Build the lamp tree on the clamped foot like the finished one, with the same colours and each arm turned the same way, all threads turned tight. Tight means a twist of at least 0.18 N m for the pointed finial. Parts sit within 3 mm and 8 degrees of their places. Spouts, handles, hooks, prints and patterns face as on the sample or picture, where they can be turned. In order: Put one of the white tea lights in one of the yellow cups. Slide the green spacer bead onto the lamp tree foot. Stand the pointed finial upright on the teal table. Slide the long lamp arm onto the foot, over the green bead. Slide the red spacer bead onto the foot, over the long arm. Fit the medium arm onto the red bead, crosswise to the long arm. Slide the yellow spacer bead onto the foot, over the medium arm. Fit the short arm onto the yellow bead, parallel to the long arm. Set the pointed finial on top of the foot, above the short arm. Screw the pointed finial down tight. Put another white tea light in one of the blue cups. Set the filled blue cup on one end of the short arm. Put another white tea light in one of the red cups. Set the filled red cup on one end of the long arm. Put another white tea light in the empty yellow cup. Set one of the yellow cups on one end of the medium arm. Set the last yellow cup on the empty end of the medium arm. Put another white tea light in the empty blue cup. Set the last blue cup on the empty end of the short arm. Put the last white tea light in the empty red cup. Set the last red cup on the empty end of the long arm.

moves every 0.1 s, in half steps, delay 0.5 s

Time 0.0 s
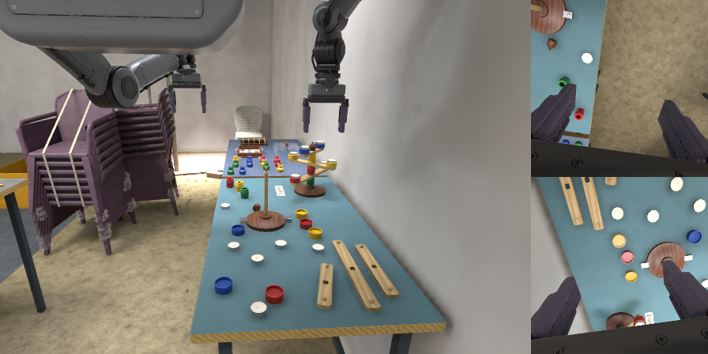C519 R541541474500600500400500493094e575419433 L432535525500600500400500492094e407510443

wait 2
R504500501500498500500
R508498501502496501500
R513498500503494499500
R515498501503490499500
R518498502504488501500
R525498500506484500500
R528500498506482500500
R526500498506480500500e521510469
R528502498506476500500e524516466
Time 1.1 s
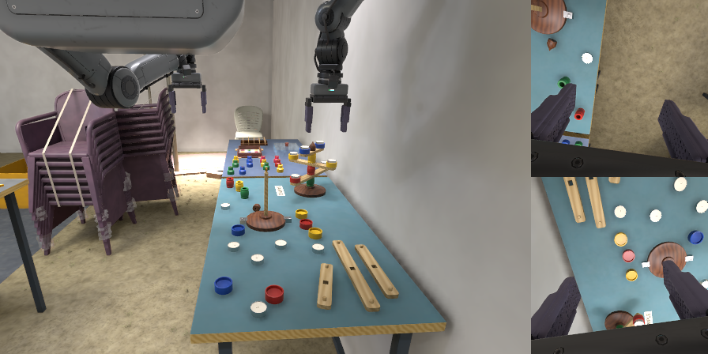C519 R544541474500600501401501489094e576419432 L432535525500600500400500492094e407510443

R527504496506472500500e524518464
R527506494507470498500e525520462
R523508493509468499500e523522461
R520512492509466499500e524528459
R515516492509462499500e523534461
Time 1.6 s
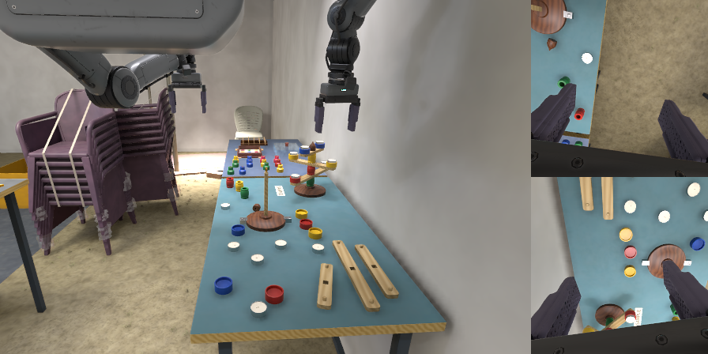C519 R550541474499600507404501472094e581420425 L432535525500600500400500492094e407510443

R507520492509458499500e522538463
R501524492509454499500e521544467
R492528493509452499500e521548467
R485530495511450499500e514552475
R473530498511446497500e513556479
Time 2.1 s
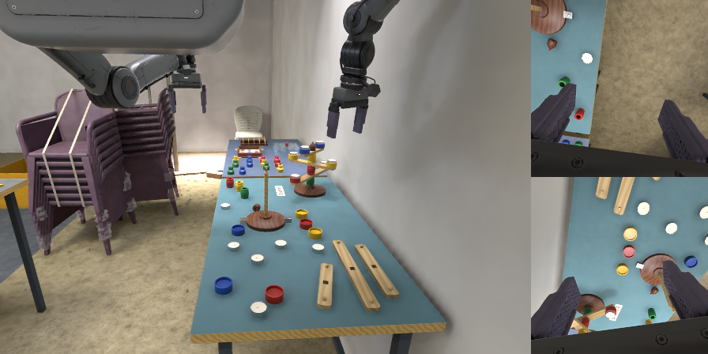C519 R557543472497599514417505444094e588426414 L432535525500600500400500492094e407510443

R464532501511442497500e511562487
R456534500513440498500e507566492
R504498501501498498500
hold
hold
